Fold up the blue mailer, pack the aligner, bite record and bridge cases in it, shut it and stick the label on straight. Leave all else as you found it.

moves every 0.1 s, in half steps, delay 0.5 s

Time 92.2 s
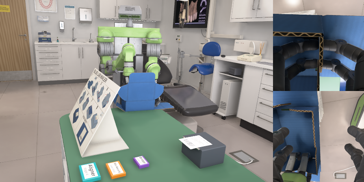C515 R491591587502599489475512596100t518442647i518558647m482558647r482442647e459565655 L527616580500600499596500526000t519509628i518494628m482493629r482507629e533574654

R433462472487542458500e443528510 Le500514503
R427460470488546453500
R436468469498548456500
R451476468514550461500
R464488468528546466500e469486464 Le500514503
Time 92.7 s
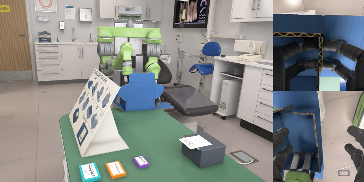C515 R486588585512598485487517598100t518442647i518558647m482558647r482442647e455566656 L527616580500600499596501526000t519509628i518494628m482493628r482507628e533574654

R474496468537542470500
R480502470543540472500
R484502471545538474500
R486502472546538475500e477462458
R485504474545538476500e476474459 Le500516503
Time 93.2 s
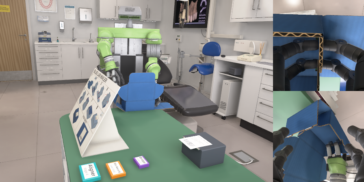C515 R472580577539589478538506592100t518442647i518558647m482558647r482442647e442568653 L527616580500600498596500526000t519509628i518494628m482493628r482507628e533574654

R485506474544538475500e473484460
R485506474545536474500e473498460
R485508474545536474500e472508461
R486514475543536472500e471514468
R491526478539530472500
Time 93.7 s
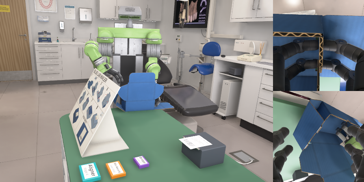C515 R467580570556583499564458565100t518442647i518558647m482558647r482442647e436556641 L527616580500600499596500526000t519509628i518494628m482493628r482507628e533573654

R494546485532520471500
R499562492522510471500
R507566498509500474500
R519554504502496481500
R531530508501498488500
